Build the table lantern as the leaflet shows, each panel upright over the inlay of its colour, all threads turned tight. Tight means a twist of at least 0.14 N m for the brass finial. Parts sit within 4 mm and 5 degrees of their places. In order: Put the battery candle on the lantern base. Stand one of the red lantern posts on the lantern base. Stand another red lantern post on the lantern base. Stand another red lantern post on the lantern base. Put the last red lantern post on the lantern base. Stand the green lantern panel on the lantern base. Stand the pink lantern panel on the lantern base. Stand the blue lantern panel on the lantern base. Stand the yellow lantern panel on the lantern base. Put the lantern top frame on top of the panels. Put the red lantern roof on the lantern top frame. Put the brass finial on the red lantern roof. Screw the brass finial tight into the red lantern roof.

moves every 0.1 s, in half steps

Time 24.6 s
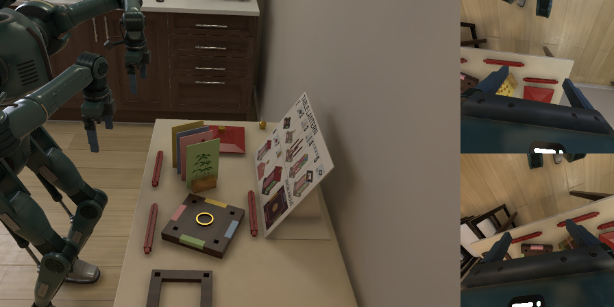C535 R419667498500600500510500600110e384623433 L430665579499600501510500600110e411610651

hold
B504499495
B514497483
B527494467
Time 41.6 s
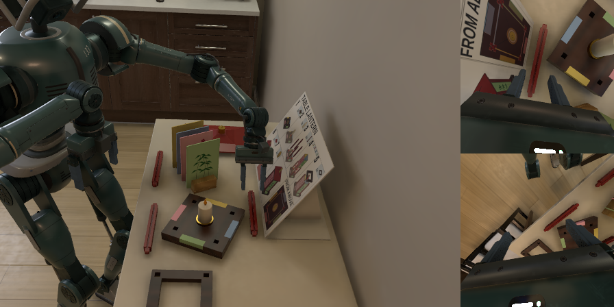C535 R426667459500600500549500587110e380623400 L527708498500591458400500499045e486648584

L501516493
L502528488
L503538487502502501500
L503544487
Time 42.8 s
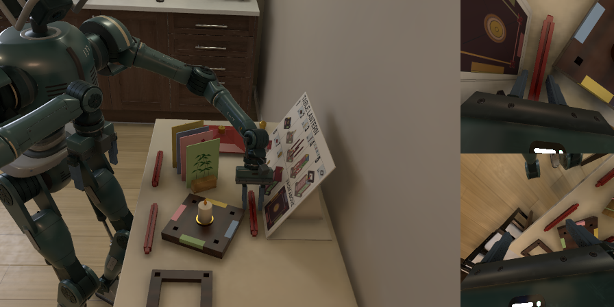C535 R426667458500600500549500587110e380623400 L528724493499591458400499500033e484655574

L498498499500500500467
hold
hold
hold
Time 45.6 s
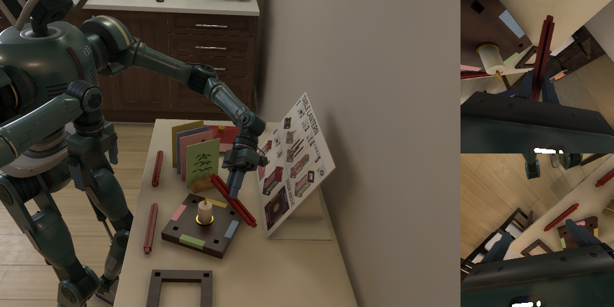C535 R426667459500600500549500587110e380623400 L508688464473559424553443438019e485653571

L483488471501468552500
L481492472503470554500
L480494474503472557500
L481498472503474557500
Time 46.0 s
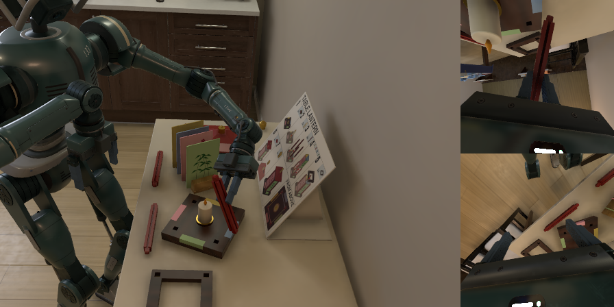C535 R426667459500600500549500587110e380623400 L504686458469549419584473452019e484655568

L483502473504476552500
L486504479505480542500
L491504485503486528500
L495502493502494514500
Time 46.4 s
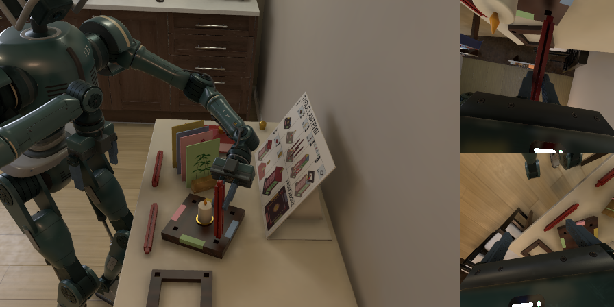C535 R426667459500600500549500587110e380623400 L501687453467542416593499463019e483657565

hold
hold
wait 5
L500502497
L498502496500502500500
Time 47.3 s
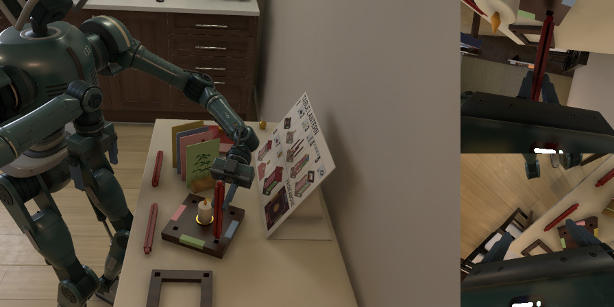C535 R426667459500600500549500587110e380623400 L501687453467542416593500463019e483657565

L495504493503504500500
L496504492504504498500
L498506493504504498500
L498508496501504498500
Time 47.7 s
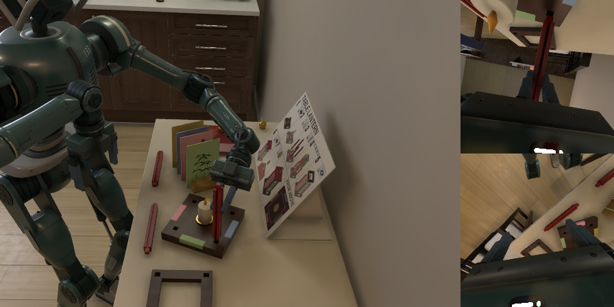C535 R426667458500600500549500587110e380623400 L500688452464545418592500460019e482657562

L498510499500502500500
L498510499
L498510499
L500510500
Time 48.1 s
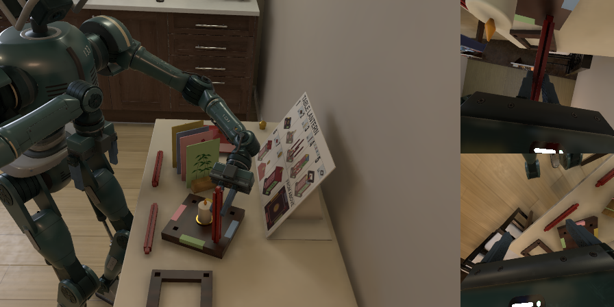C535 R426667459500600500549500587110e380623400 L500690452464545418591500459019e482658561

L500510500
L500510500
L500510500
L500508500
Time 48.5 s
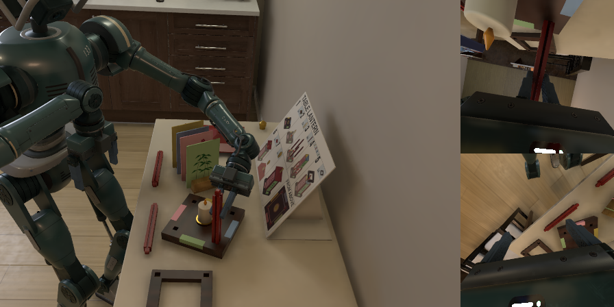C535 R426667459500600500549500587110e380623400 L500692452464545418591500459019e481659560

L500504500
L500504500
hold
hold
R506502518506508502460 L500504500500500500517
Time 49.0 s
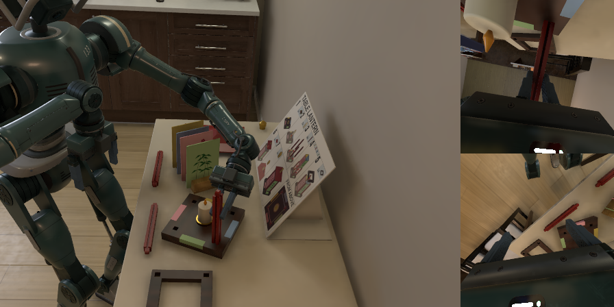C535 R426667459500600500549500587110e380623400 L500693452464544418591500459019e481659560

R513506541513516503460 L502502501
R523516570520528503460 L504496508
R530524591527538504460e549518519 L508484519
R531536602531540507460 L515472535
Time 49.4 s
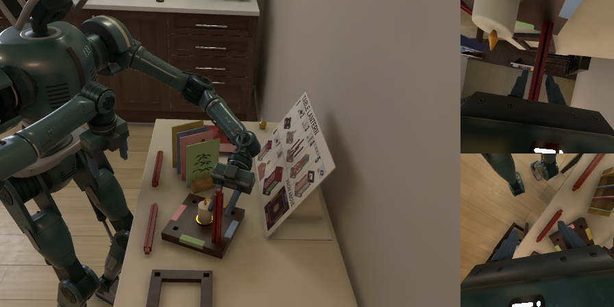C535 R431671475499599517568488573075e389625403 L501691454464544418591500459036e482658562

R531544599531540509466 L521464550500502497500
R530548596531540512500 L524466563497506487500
R529550595530538514500 L522474572495510478500
R530554593530536514500 L519488585490514464500
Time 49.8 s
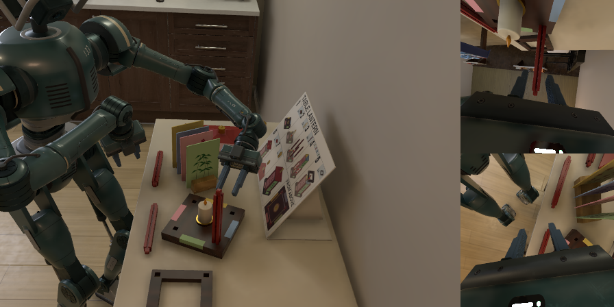C535 R438682496498592539587482547046e399636410 L506684469465546419588488455036e484655574

R530556593529536515500 L520496593488520452500
R530558591527534517500 L521500599489522447500
R529558588526532518500e525564543 L519502597489524447500
R528562584528530520500e519562543 L519502597489524447500
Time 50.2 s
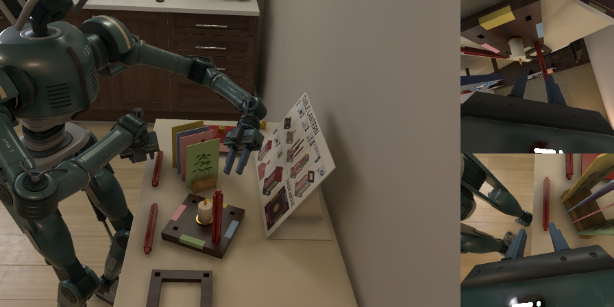C535 R444695515498582557597488521046e406650419 L510684490471551419568451445036e482654592

R526564580526528518500e512566546 L519500597489524447500
R523560567522522518500 L519500597490526448500
R519554556517518514500 L519502597491528447500
R514540537511514509500 L519502597493526448500
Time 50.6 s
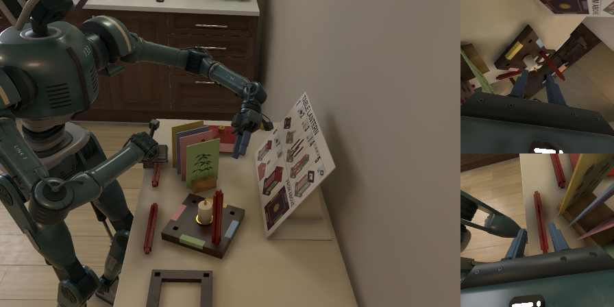C535 R449707529498572569600498504046e408663428 L515684511477555420532427440036e477652608

R508526522506508505500 L519500595494526449500
R502512510 L518498586495526452500
R502504501502500501500 L515500577495522458500
L510502554497516472500
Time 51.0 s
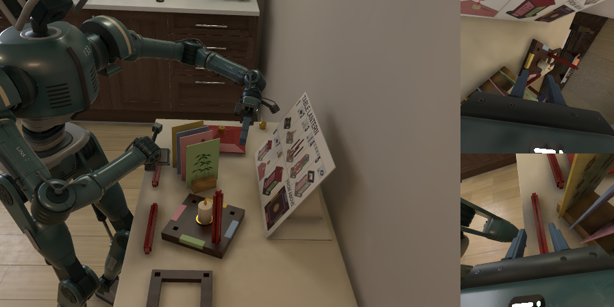C535 R450709531498571571600500502046e408666430 L519684529482559421496420441036e471649619

L505502532498510483500
L503500513
L502500504500502497500
hold
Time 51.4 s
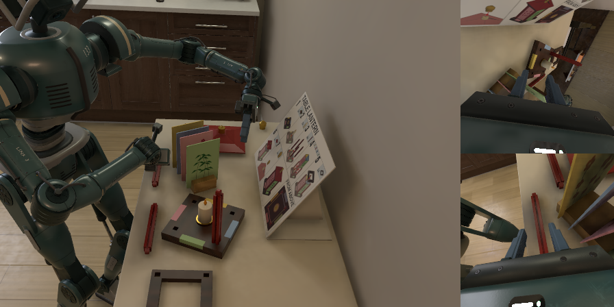C535 R450709531498571571600500502046e408666430 L519684532482559421489420442036e470648621

L501500498
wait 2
R499502502
R501508506
R501518511497502500500
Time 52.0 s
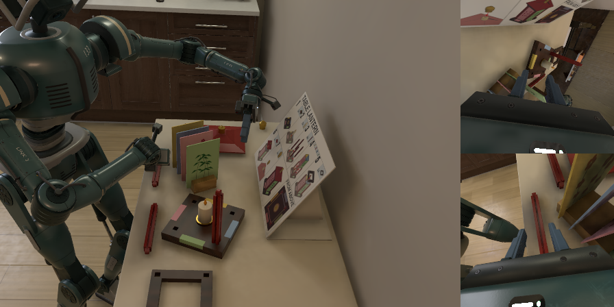C535 R450710531498571571600500502046e408666431 L519684532482559421489420442036e470648621

R503532518
R503542525
R501542524498500499500
R499536520
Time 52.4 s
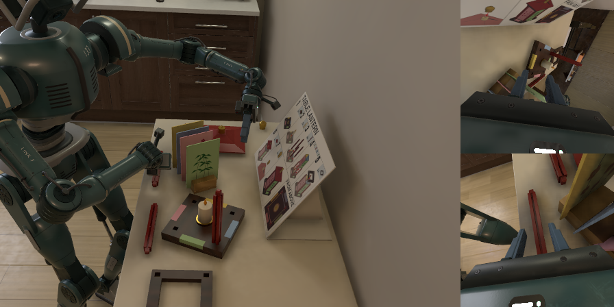C535 R450718536499572570600500502046e409670436 L519684532482559421490420441036e470648621

R502526514
R500518510
R499508504
hold
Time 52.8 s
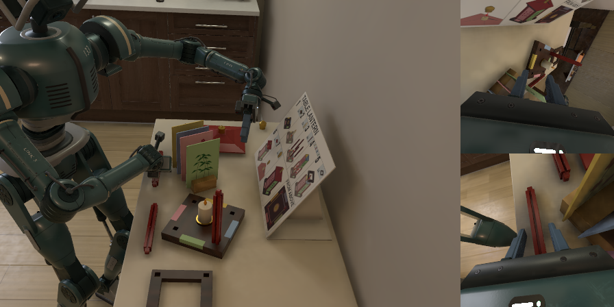C535 R450722538499572569600500501046e409672438 L519684532482559421489420442036e470648621

R500500500500502500460
R500500500500500500460
R500500500500500500460
R500498500500500500464
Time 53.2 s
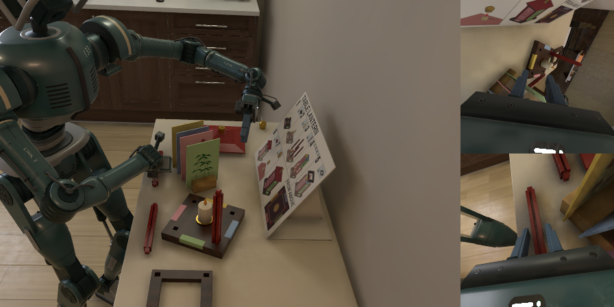C535 R450722538499572569600500501031e409672438 L519684532482559421490420442036e470648621

hold
R501500498
hold
hold
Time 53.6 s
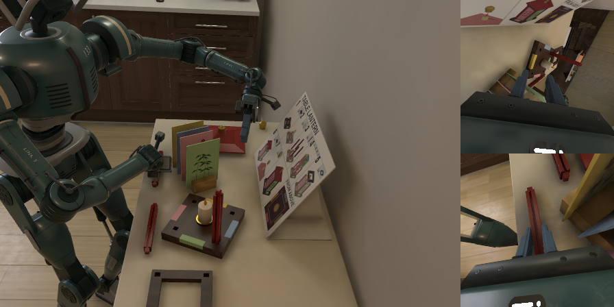C535 R450722538499572569600500501019e409672438 L519684532482559421490420442036e470648621

hold
R500490500
R500476500
R501456496498498496500
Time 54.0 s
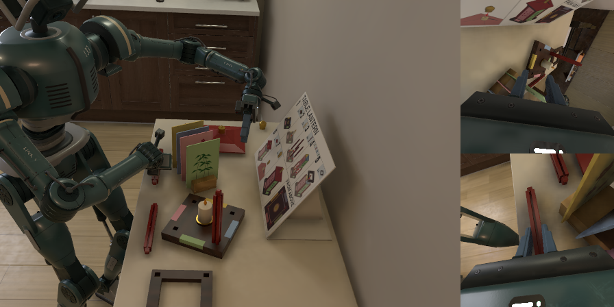C535 R450719538499572569600500501019e410670438 L519684532482559421490420442036e470648621

R501442486493496492500
R506436461485492480500
R510440439479486468500
R517444424473482460500
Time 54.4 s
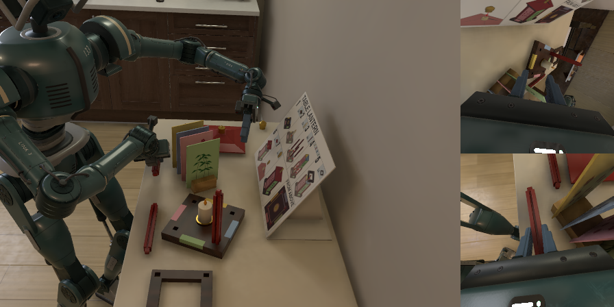C535 R452705528508580560598482510019e412660431 L519684532482559421490420442036e470648621

R524446419469480459500
R531452417466478460500
R536460416463478460500
R545466415462478461500
